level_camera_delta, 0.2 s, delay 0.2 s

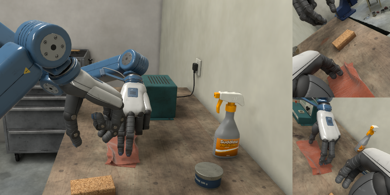R -125 311 656, -9 99 11, 80 1 61, 51, tips 22 30 176, 34 103 178, 9 102 178, -14 57 93, -30 55 85. L -58 435 896, -4 100 -1, -7 1 100, 126, tips 21 6 177, 33 -139 178, 9 -144 178, -14 -58 94, -30 -56 85. Camera 469, 1 30 95, 100 -4 0

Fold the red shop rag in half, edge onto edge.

R500500500500500500499t500500500i500499500m500500500r500500500l500500500 L520497515499527508489t500494501i500503500m500505500r500500499l500500499
